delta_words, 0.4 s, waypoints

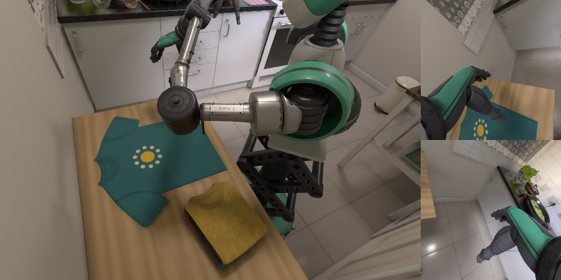R 117 387 1058, 0 100 0, -93 0 38, 96, tips 15 -12 123, 21 106 124, 4 106 125, -13 107 122, -28 104 102. L -101 452 755, 0 100 0, 93 0 -38, 96, tips 15 12 123, 21 -106 124, 4 -106 125, -13 -107 122, -28 -104 102. Base. Camera 1485, 8 76 64, 99 -11 0

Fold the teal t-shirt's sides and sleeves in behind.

R left 1 down 100 L left 1 down 100 tipaway 0
